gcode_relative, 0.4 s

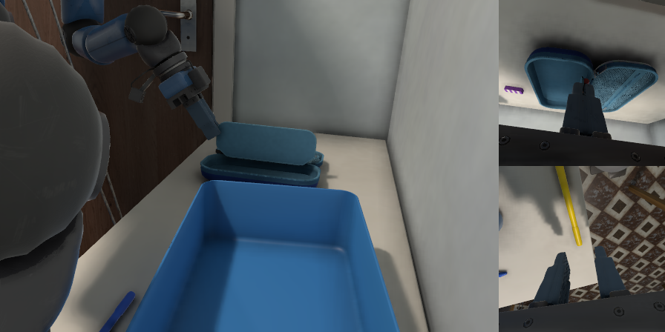R 351 -656 59, -27 -8 -96, -13 -98 12, 34. L 370 40 76, 57 -6 -82, 13 99 1, 1. Base. Camera 506 -757 317, -7 93 -36, 99 9 4

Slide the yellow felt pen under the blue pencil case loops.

T1 G91 G1 X-0.7 Y0.8 Z-13.6 A0.0 B0.0 C0.4 S22.7
T2 G91 G1 X0.0 Y0.0 Z0.0 A0.0 B0.0 C0.0 S0.3
